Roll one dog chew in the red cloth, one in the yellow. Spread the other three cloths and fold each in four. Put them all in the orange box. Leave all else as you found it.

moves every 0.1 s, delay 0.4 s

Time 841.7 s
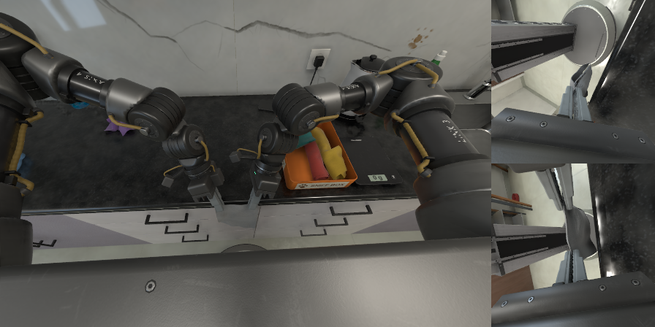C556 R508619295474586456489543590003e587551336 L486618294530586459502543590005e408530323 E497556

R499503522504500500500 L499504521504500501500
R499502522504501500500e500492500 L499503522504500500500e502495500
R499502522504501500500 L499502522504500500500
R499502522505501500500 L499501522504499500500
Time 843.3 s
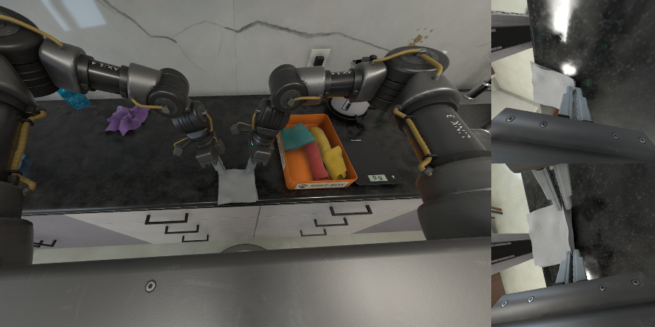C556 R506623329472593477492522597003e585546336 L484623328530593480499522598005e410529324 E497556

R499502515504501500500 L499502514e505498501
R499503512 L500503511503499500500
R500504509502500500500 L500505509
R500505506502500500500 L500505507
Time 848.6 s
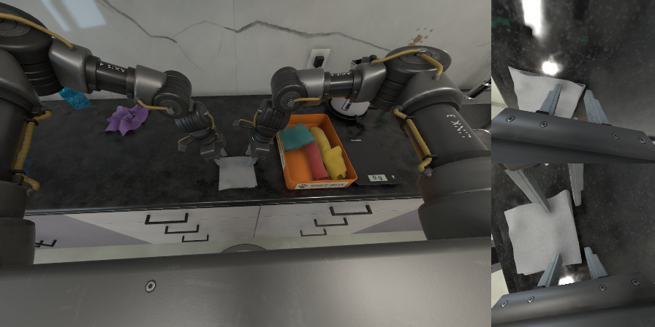C556 R507627342470595498494500600044e586546336 L484627341529596501495501600044e412529325 E497556

R499504500
hold
hold
L500503500500500500497
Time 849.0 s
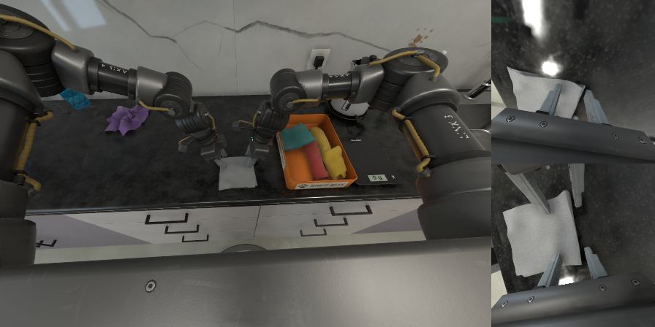C556 R506628342470595498495500600044e586547336 L484628341529596501495501600044e413529325 E497556

hold
R500503500500500500494 L500503501500500501497
L500503501
hold
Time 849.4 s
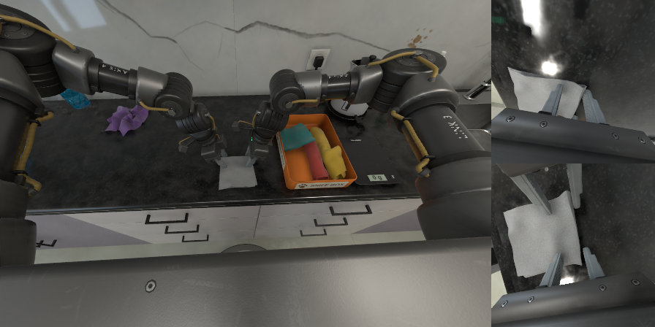C556 R506628342470595498494500600039e585547337 L484628341529596501495500600036e413529325 E497556

hold
R500503501
hold
hold
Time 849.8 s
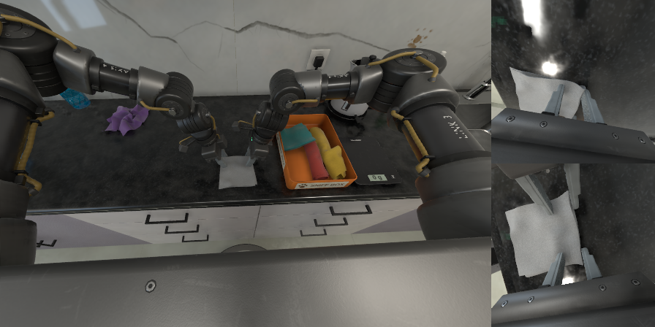C556 R506628342470595498494501600033e585547337 L484628341529596501495500600033e413529325 E497556

hold
hold
hold
R500504501 L500504501
hold
R500503501
L500503501
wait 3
L500504500
hold
R500504501
L500503501
hold
R500503501
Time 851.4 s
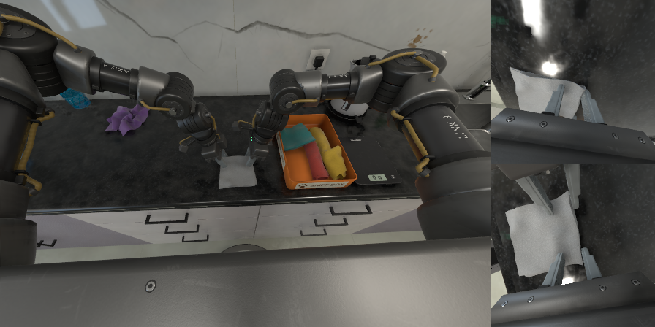C556 R506628342470595498494501600033e585547337 L484628341529596501495500600033e413529325 E497556

hold
L500504500
hold
hold
L500503501
R500504501
hold
R500503501 L500504500
hold
hold
hold
L500503501
R500504501
hold
R500503501 L500504500
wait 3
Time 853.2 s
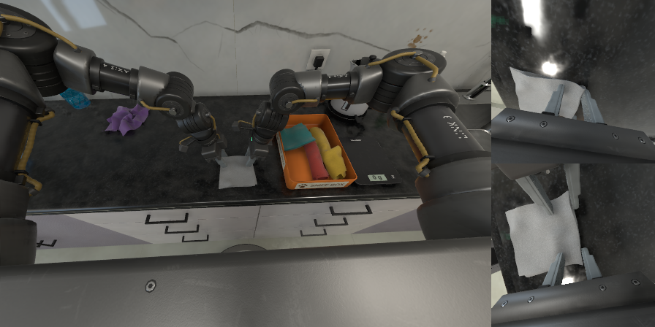C556 R506628342470595498494501600033e585547337 L484628341529596501495500600033e413529325 E497556

R500504501 L500503501
hold
R500503501
hold
L500504500
hold
L500503500
R500504501
hold
R500503501500500500494 L500504501500500500494
hold
L500503500500500500494
hold
R500504501501500499494 L499503501500500500494
hold
L500504501
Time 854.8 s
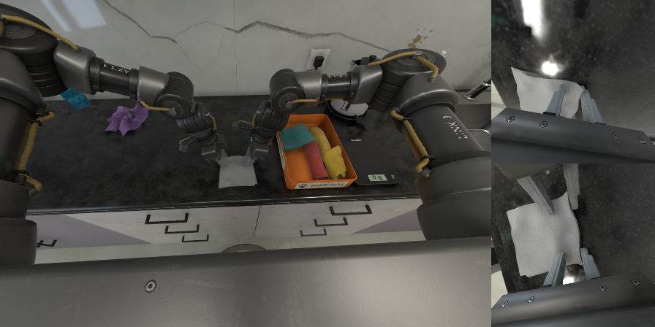C556 R506628342470595497494501600027e585547337 L485628341529596501495500600027e413529325 E497556

R500503501500500500500
R501503501500500500494 L500503500501500500494
hold
R500504500500500500492 L500504500500500500492
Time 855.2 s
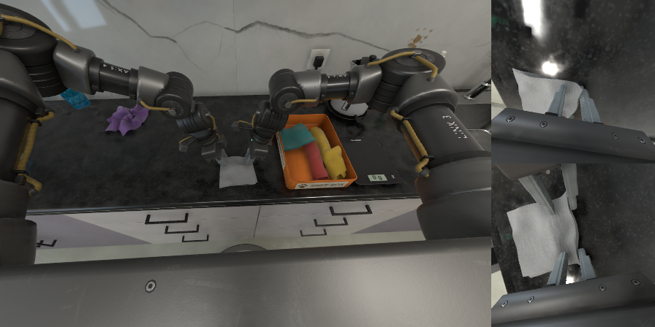C556 R506628342471596498494500600022e585547337 L484628341529596501495501600022e413529325 E497556

R500504500500500500492 L500504500500500500492
R500503499500500500495 L499504500500500500495
R500503500500500500495 L499503500500500500495
hold
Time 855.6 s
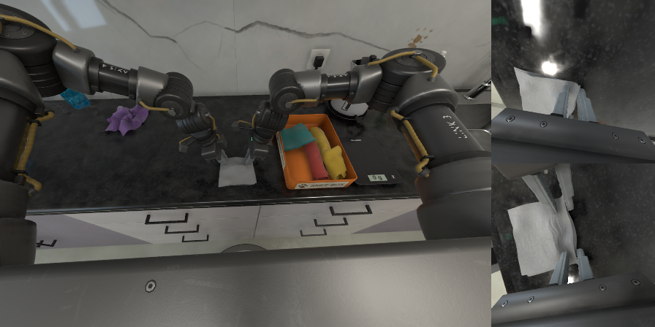C556 R506628342471596498494500600011e585547337 L485628341529596502495500600011e413529325 E497556

R500504500
hold
hold
R500499499498500500500 L500500499498500501500
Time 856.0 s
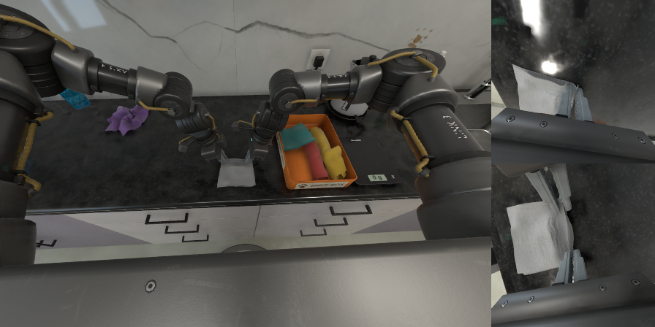C556 R506628342470596498495500600004e585547337 L484628341530595502495500600008e413529325 E497556

R501494498 L500495498497500501500
R501488497497500500500 L500490496496500501500
R500483496497499499500 L500486495496500500500
R500480495496499499500 L500482495496500500500
R500479494496499499500 L500480494496501500490
R501476492496500500500 L500476492496501500500
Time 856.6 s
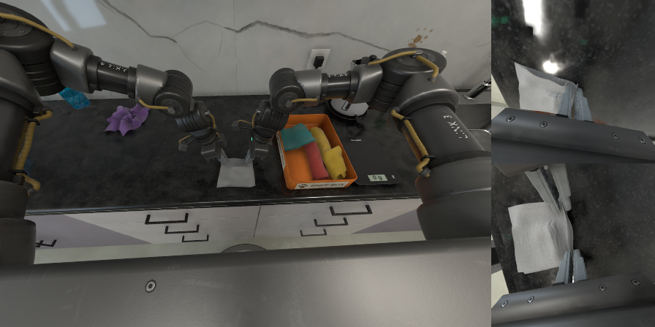C556 R506627341470595497495502600004e586546336 L485626340529596499495502600006e413528324 E497556

R503473489496500500500 L502473489496501500500
R504469485496499500500 L503468485496500500500
R504466482496499500500 L504466481496501500500
R505467480497499500500 L505467480497501500500
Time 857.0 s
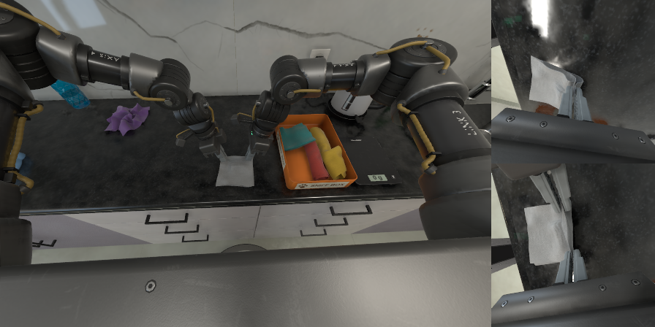C556 R506619339471595491494507600004e586541336 L485619338529596494496507600005e412523323 E497556

R505470479497500500500e507479495 L506471479497501500500e500479491
R508476477497499499500 L509475478497500500500e502481492
R511479476 L512479476497500500500e505484494
R516482474498499500500 L516482473
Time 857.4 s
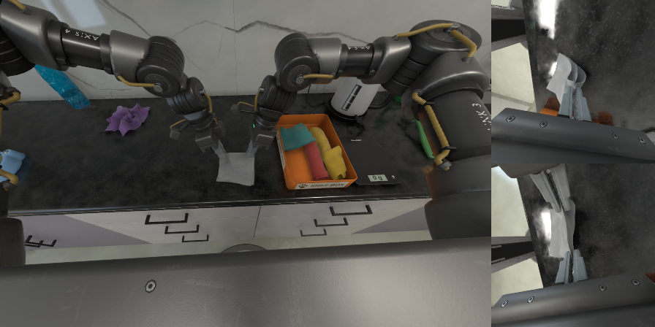C556 R508607334471595487493512599004e588534334 L486607332529595490496512599005e411515320 E497556

R520483473498500500500 L520484473498500500500
R525485473498500500500 L525485472498501500500
R527487474 L527487474
R528490476 L528490476
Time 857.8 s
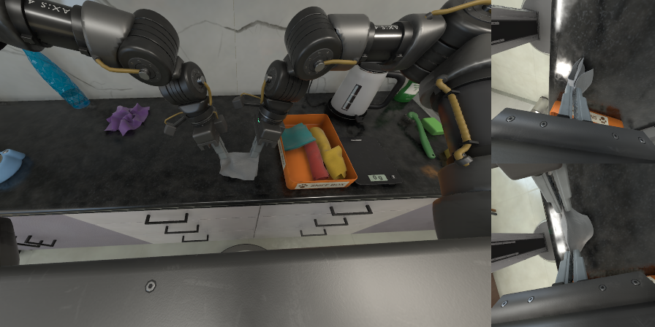C556 R511597325472595484493515599004e593527332 L489597324529595487497515599005e412508317 E497556

R529493479499499500500 L529493479499500500500
R530495483 L530495483
R533496485 L533497485
R536497487 L536498487e535497502
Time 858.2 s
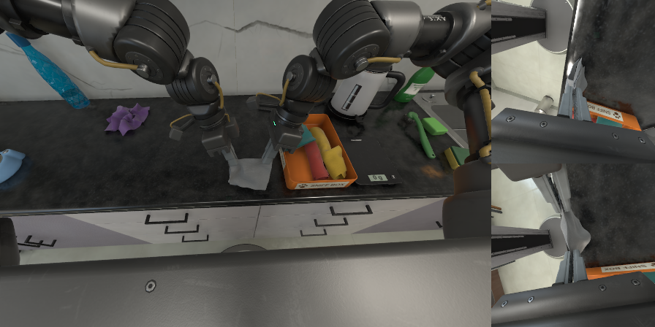C556 R521592314472594482493516598004e603524328 L499591313529595485497516599005e420504317 E497556

R539498488e539499475 L539499488e538497501
R541499489e540500471 L540499489e540498500
R540499490e539485464 L540499491e539500499
R535499493499500499500e531464457 L535499494e533501498
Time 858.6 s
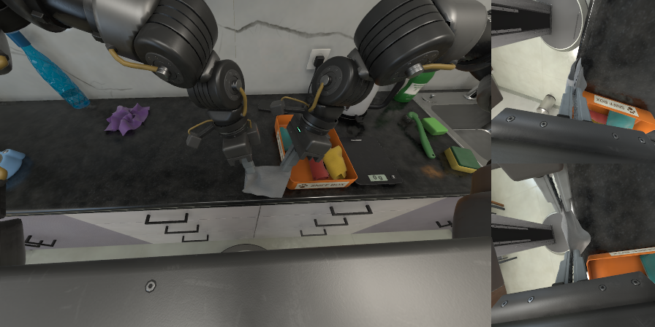C556 R533590308472594481492517598004e617524321 L511590306529594484497517598005e433503318 E497556

R528498496e520452456 L528499496e526502498
R524499498e514462462 L524500497e523503498
R524501499500500500500e516482469 L524502499e525504499
R528505500e519501476 L527505500e526505498
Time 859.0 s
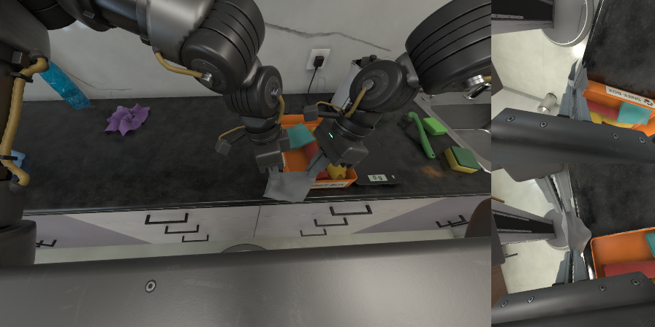C556 R548590304472594481492517598004e631519307 L527590303529594484497517598005e448503318 E497556

R529508501e521511481 L529508501e526507498
R527509501 L527510501e524508498
R522508501 L521510500e521508498
R515506500 L515507500
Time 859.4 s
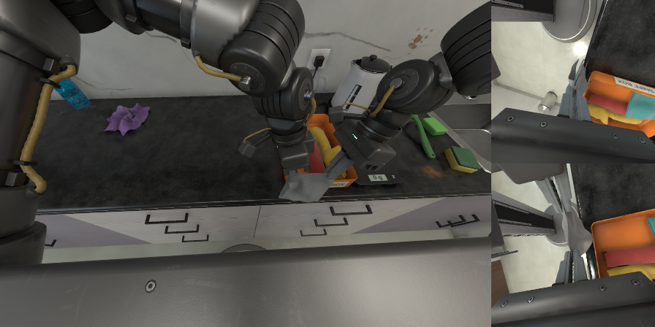C556 R559589303472594481492518598004e639510295 L537590302529594484497517598005e459504317 E497556

R508504500
L502501500
R500500500
hold
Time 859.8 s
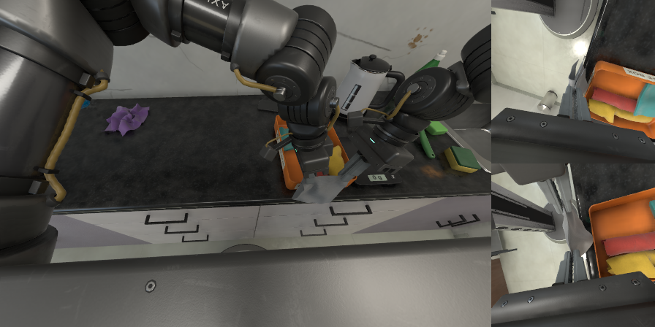C556 R568593303471594481492518598004e644515289 L546593302529594484497517598005e467507316 E497556

hold
hold
hold
L500500500
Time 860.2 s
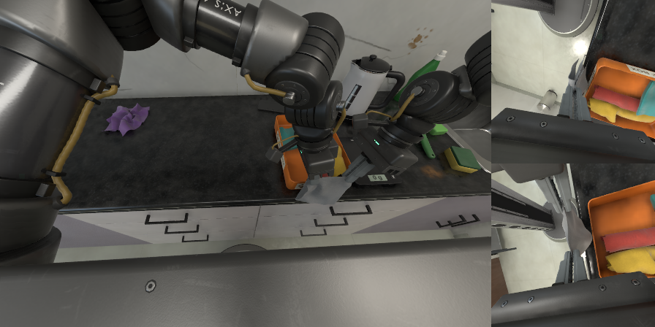C556 R570593303472594481492518598004e645515289 L548594302529594484497517598005e467507316 E497556

hold
hold
hold
hold
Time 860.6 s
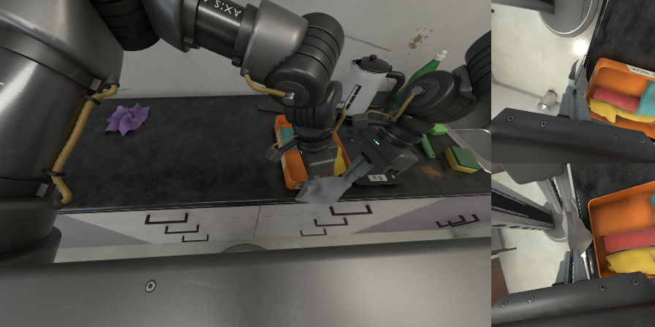C556 R570593303472594481492518598004e645515289 L548594302529594484497517598005e467507316 E497556

hold
hold
R500505505 L499504505499500500500
R499509511499500500500 L499508511498500499500
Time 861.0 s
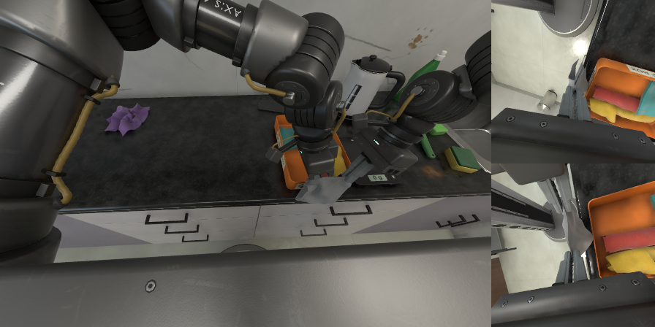C556 R570593303472594481492518598004e645515289 L548594302529594484497517598005e468507316 E497556

R499514516 L499512517497500499500
R499515519498500500500 L498514519
R499515520 L498514519498500499500
R499514520 L498514519
R499513519 L499512520
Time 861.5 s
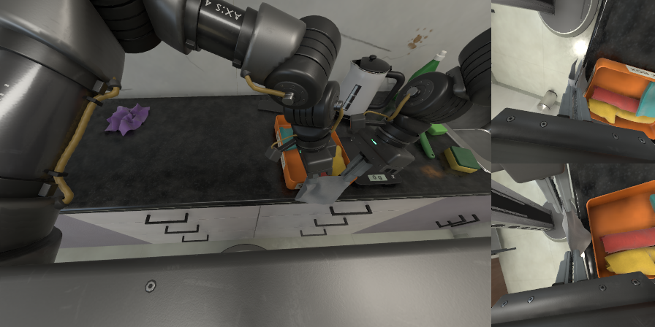C556 R569595306472594480492519598004e643516292 L548596305530594483498518598005e467510318 E497556

R499512520 L498512520
R499512521e490501513 L499511520
R499512521 L499511521
R499511521 L499510521501500500500
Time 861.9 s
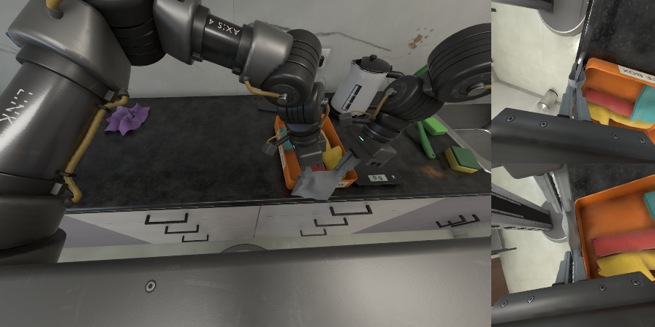C556 R569601313472593478492520598004e640519298 L547602312530593481498521598005e466515320 E497556

R499510520501500500500 L498510521
R499508521 L498509521
R499507520 L499509520501499500500
R499506521501500500500 L499508520
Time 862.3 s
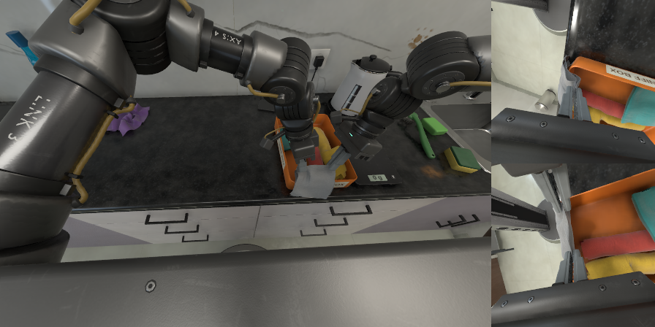C556 R569606321472593478492520598004e636520303 L547606320530593481498521598005e467519321 E497556

R498505520502500500500 L498507520501500500500
R499504520 L498505520501500500500
R499503520502501500500 L498505520502500501500
R499503519 L499505519
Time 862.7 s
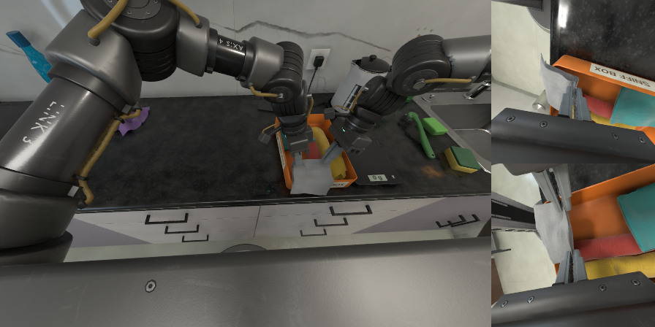C556 R568610330472594479492519598004e633522307 L547610328531594482497519598005e468522322 E497556

R499503518502500500500 L499505519502500500500
R499503516 L499506516
R499504514502500500500 L499507514501500500500
R499505511 L499509510501499500500
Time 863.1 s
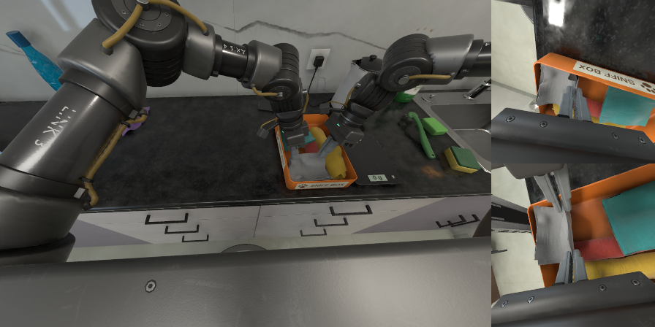C556 R568611337471594481492517598004e630522310 L546612336530594484497518598005e470523322 E497556

R500506509502501500500e498508504 L499510509502499500500
R500506508502500500500e500509503 L499513507
R499507507502500500500 L499514507502500501500
R499506506502500500500 L500513506502500501500
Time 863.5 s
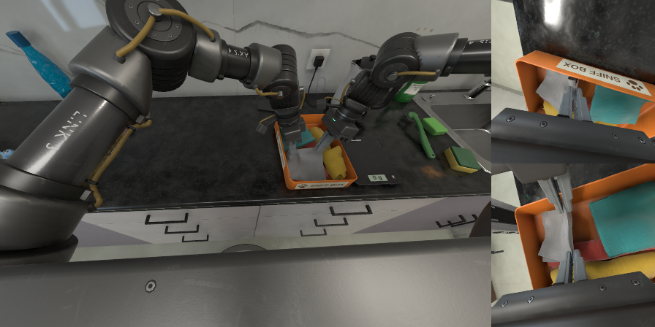C556 R568613343471594483492515599004e628523313 L546614342530594485497516599005e472526322 E497556

R500505504502501500490 L500511504
R500502502
L499503500
R500499500
